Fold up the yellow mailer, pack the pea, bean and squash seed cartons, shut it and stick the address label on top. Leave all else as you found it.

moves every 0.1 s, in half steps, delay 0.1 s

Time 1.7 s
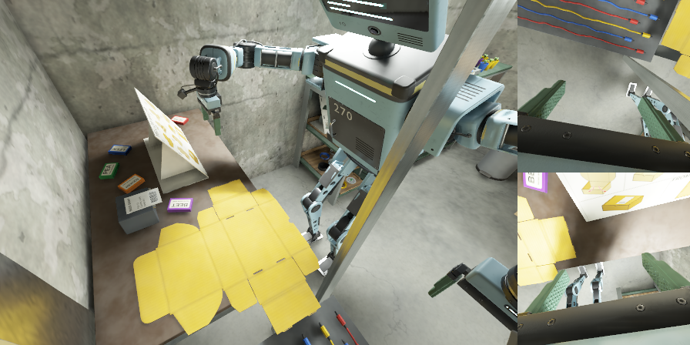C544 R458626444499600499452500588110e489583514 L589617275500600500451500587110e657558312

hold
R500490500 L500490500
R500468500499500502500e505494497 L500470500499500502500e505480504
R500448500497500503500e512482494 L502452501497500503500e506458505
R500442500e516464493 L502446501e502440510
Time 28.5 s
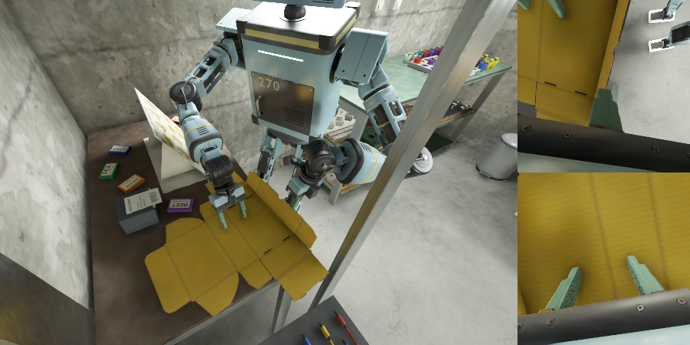C544 R481678370518595473418499443069e437602450 L534658373477597497579521558000e619619384

L565526478486478498500
L546534471490470493500
L532536468494466492500
L526536469495466489500
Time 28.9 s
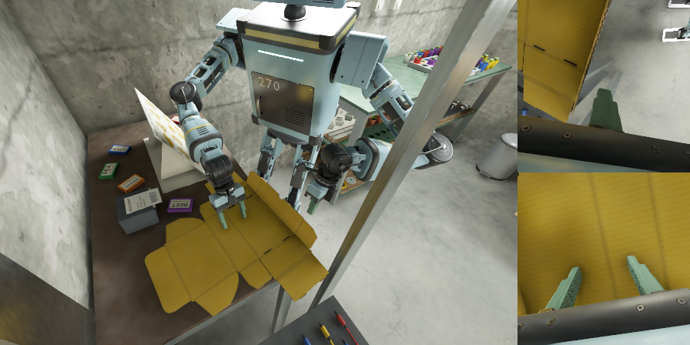C544 R481678370518595473418499443069e437602450 L547664368480597484568525569000e633613389

L526538469497466488500
L526538469498466490500
L523536472496470491500
L514522483498482495500
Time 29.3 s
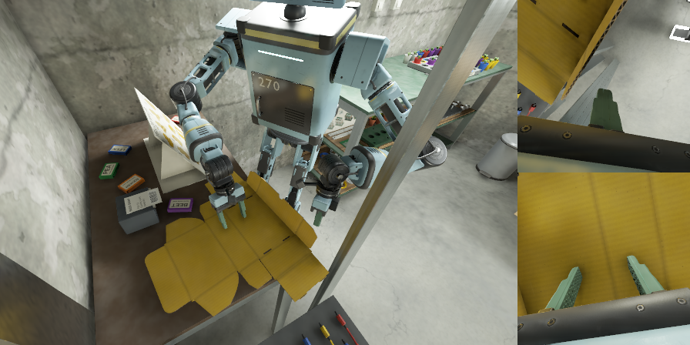C544 R481678370518595473418499443069e437602450 L552671362493597478550523583000e632617391

hold
hold
hold
L478512475
L455520452499502498500
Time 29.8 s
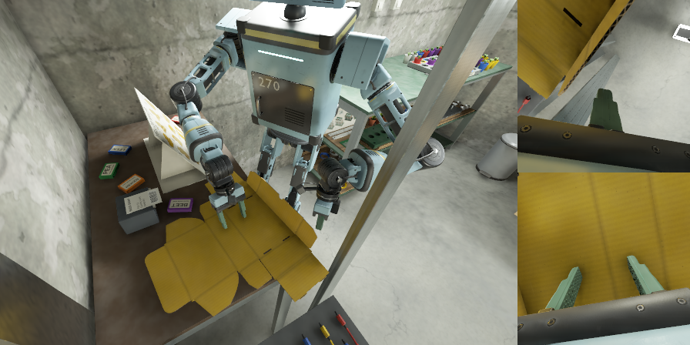C544 R481678370518595473418499443069e437602450 L553673361495597477546523586000e631618391

L438516444
L430506450500502500500
L424502466505514502500
L420502483510530502500
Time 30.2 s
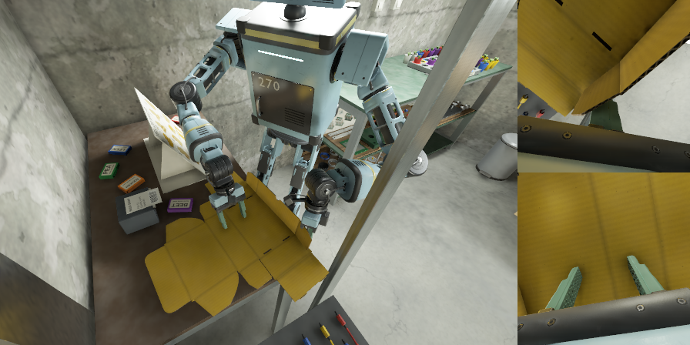C544 R481678370518595473418499443069e437602450 L541676350496597477548523585000e617624387

L424500507512540503500
L434502529514544502500
L447504548516544502500
L450504566519542503500
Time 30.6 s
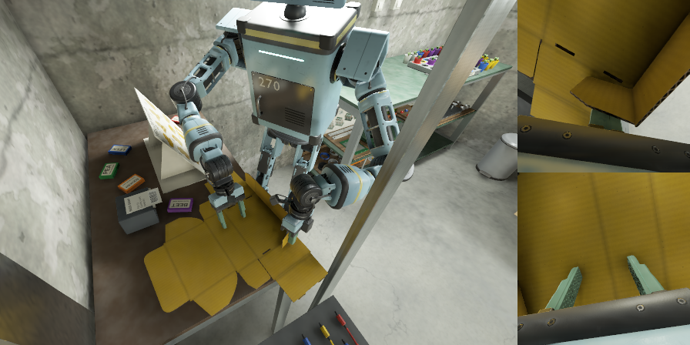C544 R480678371518595474418499443070e437601450 L528676350490599487568517571000e606625383

L465502568514526498500
L494502551508508492500
L512502536507500490500
L512502523507500492500
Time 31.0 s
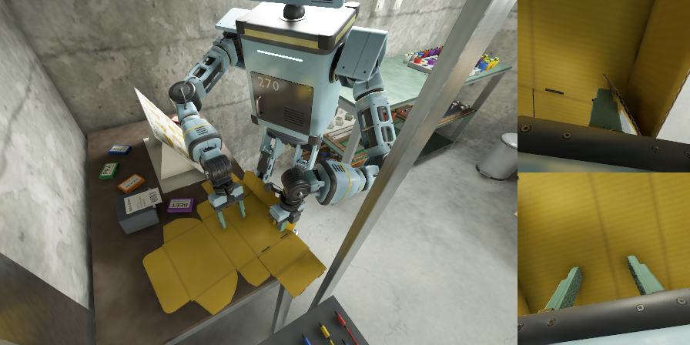C544 R480678371518595474419499442070e437601450 L521676363489599498581510557000e602626383

L479498496507500497500
L444494472507500501500
L433492467509500505500
L440494474511500504513
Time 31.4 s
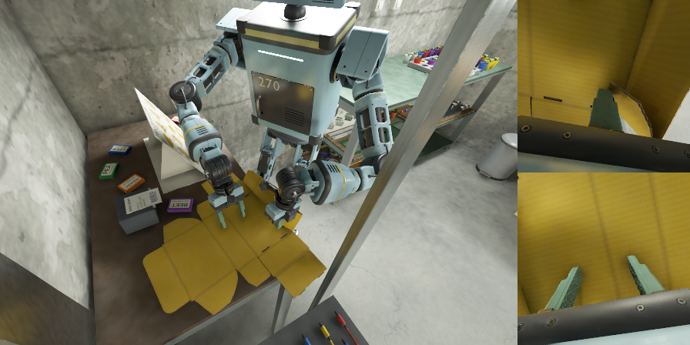C544 R480678371518595474419499442070e437601450 L517675364492600503582505557000e596626382

L461498491511500504500
R508522503 L479502507513500505539
R510492507503500501500 L489510516515500504500
R515458515502500504496e481468497 L490514517512500503540
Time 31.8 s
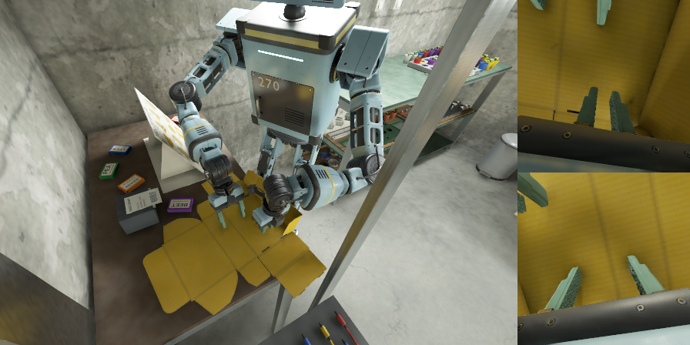C544 R480678371518595474419499442070e437601450 L508674362489599512582502558027e587626381

R523434536499502513500e475446498 L495518513507500501533
R532434562499502522476 L499526507503500501522
R539444572501502526500 L500530504
R541448574503502527466 L502530504
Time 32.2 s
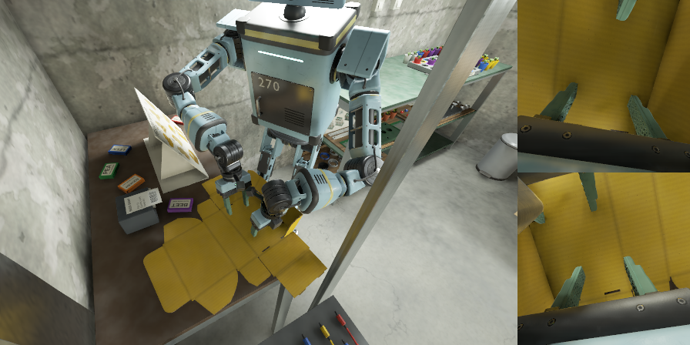C544 R485666378508596474419491443052e433592449 L506677364487598518582500558078e586627382

R545454576502502525500 L503520501
R544464579503502523472e524468474 L503522501
R546478583504502520500e530478474
R550490587505504515500e533494476
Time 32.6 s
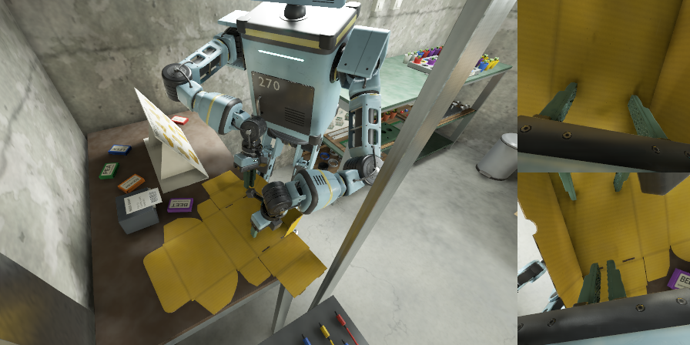C544 R495656395490596475421477444004e435584446 L506679365487597518582500558078e586628383

R551498589506504513500
R546506584507502510500
R533532569508502503500
R516560550510502493500
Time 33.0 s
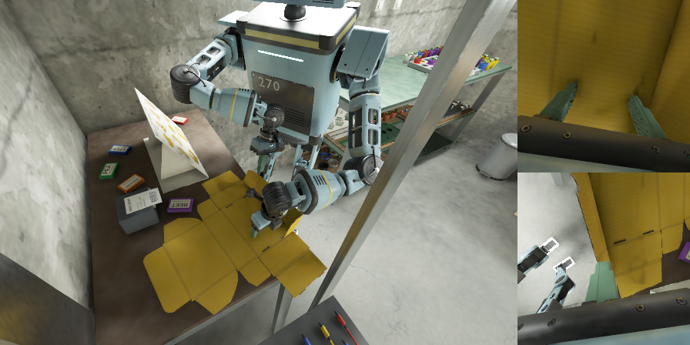C544 R506655414480595478422471445000e443585441 L506679365487597518582500558078e586628383

R501578532512500488500
R493576518511500486500e480542524
R494548507509500490500e485522515
R497518499
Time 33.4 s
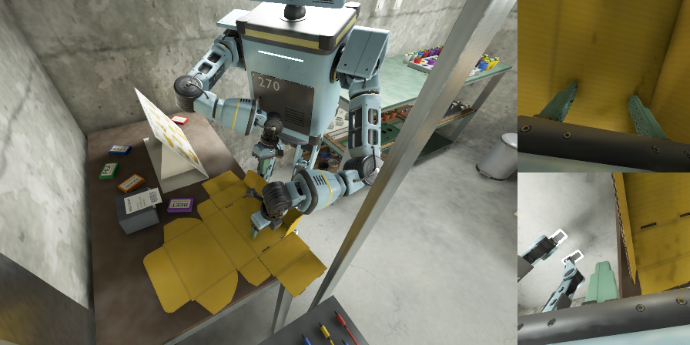C544 R507670423486598486420480444000e442595444 L506679365487597518582500558078e586628383

R499504498
R499500498
hold
hold
R500500496
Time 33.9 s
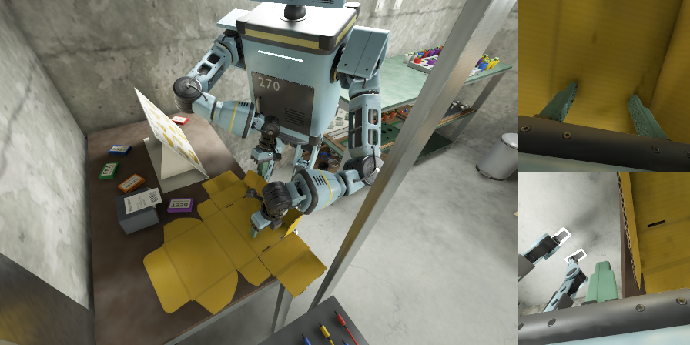C544 R507672423488598487420483443000e441596445 L506679365487597518582500558078e586628383

R499500494
hold
hold
hold
R464514498499496498500
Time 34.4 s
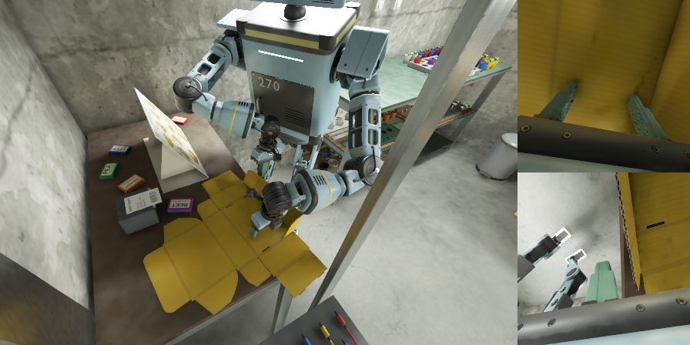C544 R507672423488598487420483443000e441595445 L506679365487597518582500558078e586628383

R430524496497494497500 L503524503
R418518478
R428506456500498500500
R444502437e480476509
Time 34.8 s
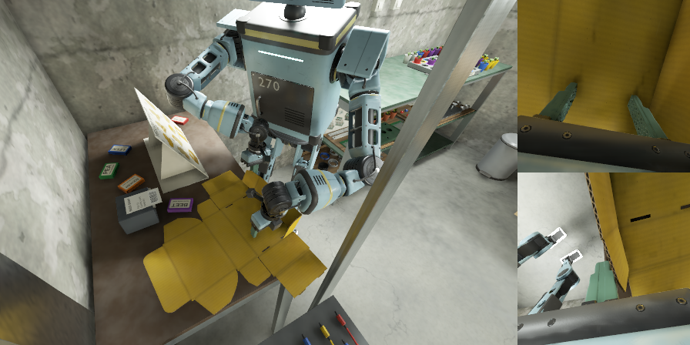C544 R495675421489598485421483441000e432594451 L506679365487598518582500558078e586628383

R462502425e499482494
R487500422501500497500e519492483
R511500425503500497500
R531500436504500494500
